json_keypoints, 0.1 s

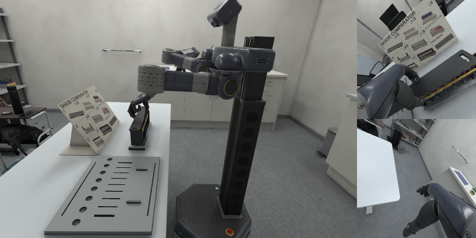R 222 -672 265, 0 0 -100, 77 -64 0, 96, tips 15 -12 123, 21 106 124, 4 106 125, -13 107 122, -28 104 102. L 463 10 171, 0 0 -100, -100 0 0, 43, tips 15 -17 124, 24 -74 125, 6 -75 125, -10 -43 56, -22 -42 51. Base. Camera 288 955 550, -3 -92 -38, -100 2 4
{"right": {"points": [222.2, -671.7, 385.3, 178.0, -634.4, 265.3, 266.7, -709.1, 265.4], "thumb": [15.0, -12.0, 123.1], "index": [21.1, 105.7, 124.2], "middle": [4.0, 106.3, 125.3], "ring": [-12.5, 106.7, 121.6], "little": [-28.1, 104.4, 102.2]}, "left": {"points": [462.9, 9.7, 290.9, 431.4, 9.7, 170.9, 494.1, 10.0, 170.8], "thumb": [15.2, -16.9, 124.4], "index": [23.7, -74.4, 125.3], "middle": [6.3, -74.7, 125.4], "ring": [-9.9, -43.1, 55.8], "little": [-21.9, -41.8, 50.9]}, "base": [0.0, 0.0, 0.000]}

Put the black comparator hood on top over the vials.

{"right": {"points": [222.0, -671.5, 385.4, 177.9, -634.2, 265.3, 266.7, -708.9, 265.5], "thumb": [14.9, -12.0, 123.1]}, "left": {"points": [468.8, -39.1, 287.2, 445.2, -39.4, 167.2, 492.9, -39.3, 167.3], "thumb": [16.1, -37.9, 120.3], "index": [22.5, -63.1, 123.3], "middle": [5.9, -64.4, 122.2], "ring": [-10.0, -43.3, 55.7], "little": [-21.5, -41.8, 50.8]}, "base": [-0.1, 0.1, 0.000]}
